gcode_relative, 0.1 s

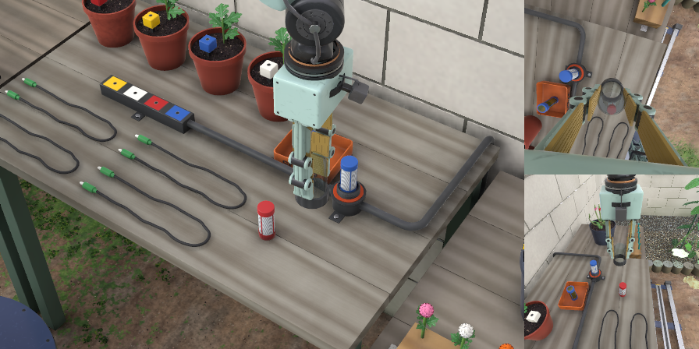R 724 435 193, 0 -1 -100, 10 -99 1, 50. Camera 1289 -446 1254, -43 56 -71, 82 57 -4

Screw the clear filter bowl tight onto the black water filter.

G91 G1 X0.0 Y22.4 Z-0.1 A-0.1 B0.2 C1.1 S40.3
